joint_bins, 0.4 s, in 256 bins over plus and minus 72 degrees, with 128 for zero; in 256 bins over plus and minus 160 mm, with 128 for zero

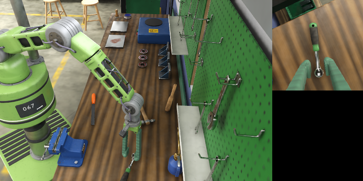R joints -25 64 74 -8 42 92, 701 258 86, 4 -8 -100, -88 -47 0, 38. Torso joints 185. Camera 1223 -175 1093, -57 50 -66, 66 75 0

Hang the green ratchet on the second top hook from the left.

128 129 127 129 128 128 68 128
